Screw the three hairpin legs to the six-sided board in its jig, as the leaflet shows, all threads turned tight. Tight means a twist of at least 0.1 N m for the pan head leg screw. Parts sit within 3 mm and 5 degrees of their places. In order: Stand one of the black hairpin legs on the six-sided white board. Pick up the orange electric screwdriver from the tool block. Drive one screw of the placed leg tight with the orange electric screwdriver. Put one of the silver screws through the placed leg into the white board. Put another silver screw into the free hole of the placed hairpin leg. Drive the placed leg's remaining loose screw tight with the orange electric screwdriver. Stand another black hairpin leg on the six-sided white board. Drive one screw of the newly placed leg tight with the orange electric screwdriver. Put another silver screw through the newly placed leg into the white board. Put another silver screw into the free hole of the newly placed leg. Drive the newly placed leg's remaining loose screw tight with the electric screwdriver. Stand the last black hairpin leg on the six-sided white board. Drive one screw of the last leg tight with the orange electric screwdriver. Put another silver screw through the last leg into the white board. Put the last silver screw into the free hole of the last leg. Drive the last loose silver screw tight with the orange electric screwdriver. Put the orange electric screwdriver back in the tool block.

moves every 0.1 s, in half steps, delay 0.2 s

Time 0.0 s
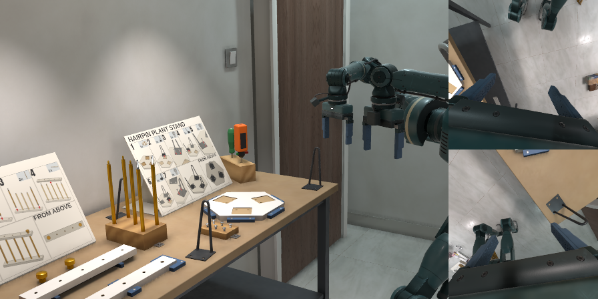C514 R598611710500600500455500589110e641559772 L611601619499600500547500411110e671559576

hold
R500498500 L500498500
R500490500e500490500 L500490500e500490500
R500480500e500478500 L500480500e500478500
R500470500e500470500 L500470500e500468500
R500462500e500464500 L500462500e500464500
R500454500e500458500 L500454500e500458502
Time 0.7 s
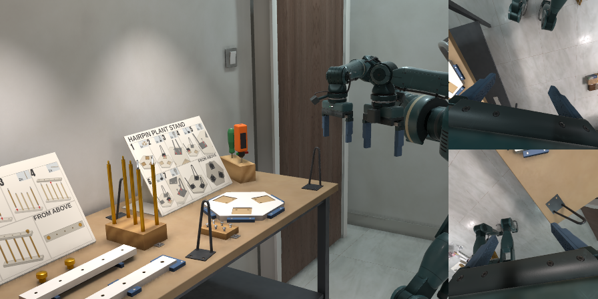C514 R598609710500600500455500589110e641556772 L611599619500600500547500411110e671556576

R500450500e502454498 L500450500e500456502
R500452500e502456498 L500452500e500456502
R500458500e500460500 L500458500e500460500
R500460500e500460500 L500460500e500460500
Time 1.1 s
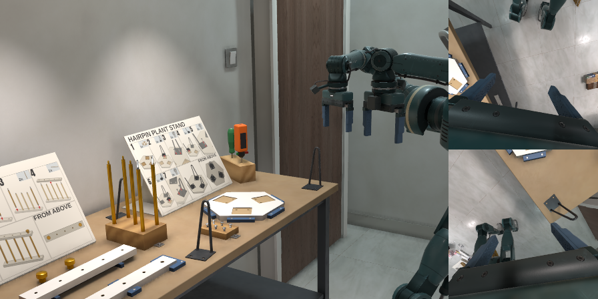C514 R598599710500600500454500589110e641547772 L611589619500600500547500411110e671547577

R500462500e500460500 L500462500e500460498
R500460500e500460500 L500460500e500460500
R500462500e500460500 L500462500e500460500
R500460500e500460500 L500460500e500460500
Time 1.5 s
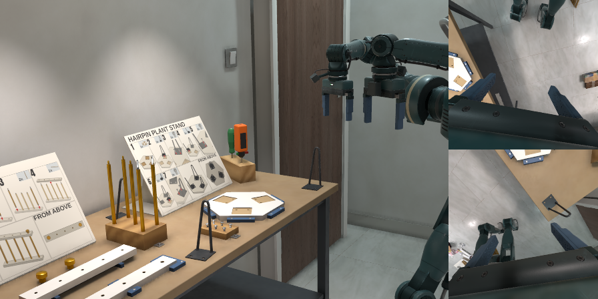C514 R598590710500600500454500589110e641538772 L611580619500600500546500411110e671538577

R500460500e500460500 L500460500e500460500
R500462500e500462500 L500462500e500462500
R500464500e500462500 L500464500e500462500
R500462500e500462500 L500460500e500462500
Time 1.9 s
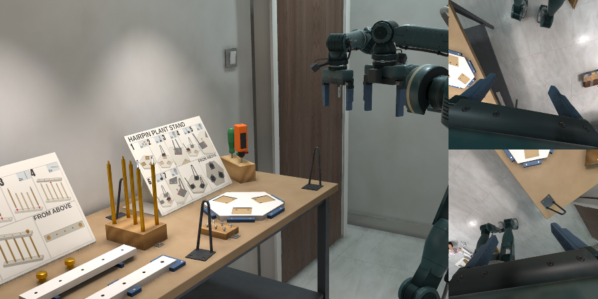C514 R598581710500600500454500589110e641530772 L611571619500600500547500411110e671530577

R500462500e500462500 L500462500e500462500
R500464500e500462500 L500464500e500462498
R500460500e500460500 L500460500e500460500
R500458500e500460500 L500458500e500458500
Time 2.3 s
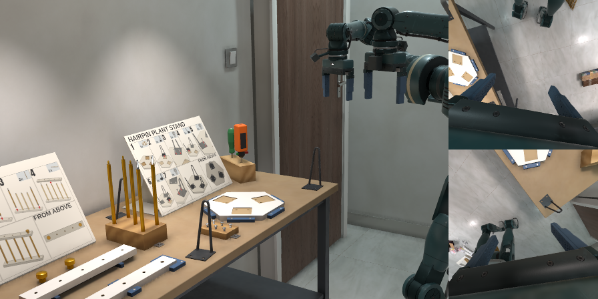C514 R598573710500600500454500589110e641521772 L611563619499600500547500411110e671521577

R500458500e500460500 L500460500e500460500
R500460500e500460500 L500462500e500460500
R500460500e500460500 L500460500e500460500
R500464500e500462500 L500462500e500460500
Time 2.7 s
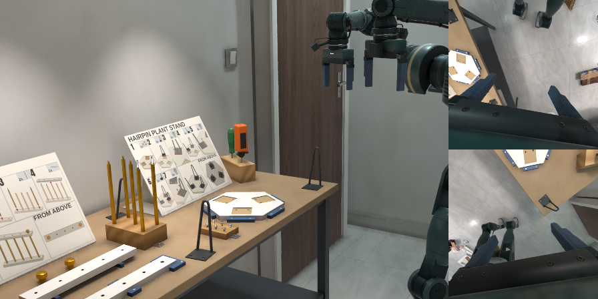C514 R598564710500600500454500589110e641513772 L611554619499600500547500411110e671513577

R500466500e498462500 L500464500e500462498
R500470500e498462502 L500470500e500464496
R500476500e498470502 L500476500e500470496
R500486500e498484502 L500488500e500484498
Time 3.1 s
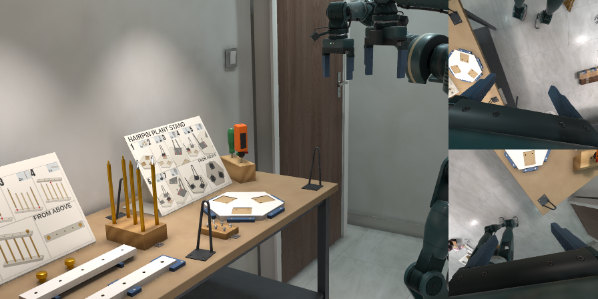C514 R598556710500600500454500589110e641504772 L611546619500600500546500411110e671504577

R500496500
hold
hold
hold
